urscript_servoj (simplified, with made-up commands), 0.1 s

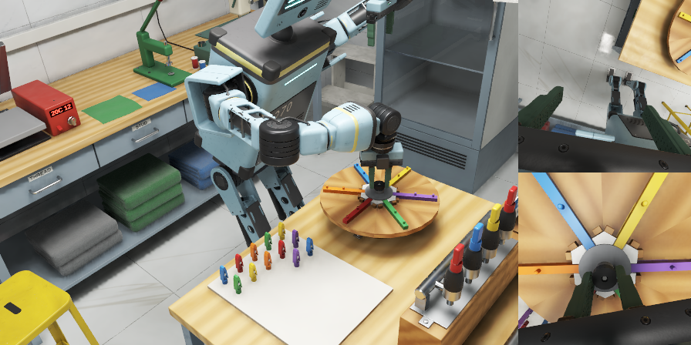R joints 116 29 -99 101 -85 83 126, 476 -108 123, -1 0 -100, 82 57 0, 31. L joints 144 58 -71 124 135 -115 80, 276 256 399, 0 0 -100, 0 -100 0, 110. Torso joints 460. Base. Camera 1028 -1241 1023, -55 62 -56, 78 61 -8
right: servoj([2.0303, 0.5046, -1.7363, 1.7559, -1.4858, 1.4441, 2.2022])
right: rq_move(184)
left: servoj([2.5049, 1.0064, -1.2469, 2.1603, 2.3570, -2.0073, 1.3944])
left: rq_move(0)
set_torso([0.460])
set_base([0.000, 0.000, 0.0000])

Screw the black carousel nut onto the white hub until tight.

right: servoj([2.0589, 0.4983, -1.7648, 1.7556, -1.4674, 1.4291, 2.6736])
right: rq_move(254)
left: servoj([2.5102, 1.0046, -1.2443, 2.1571, 2.3602, -2.0104, 1.3960])
set_torso([0.459])
